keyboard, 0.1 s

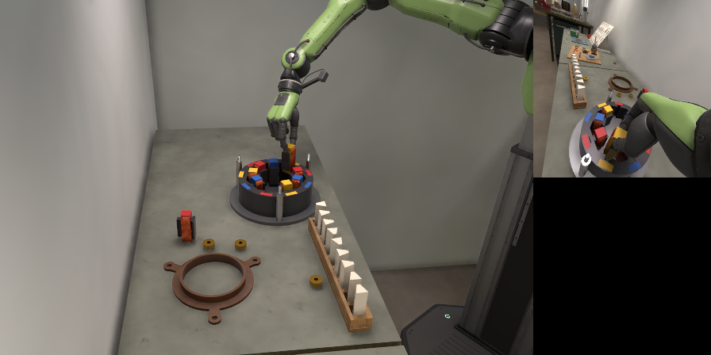R 71 586 1176, 17 97 -15, -57 -3 -82, 5, tips 16 33 124, 15 63 125, 7 44 63, -10 43 56. Base. Camera 725, 1 50 86, 100 -2 0

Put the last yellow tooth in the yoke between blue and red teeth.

> f2 x5
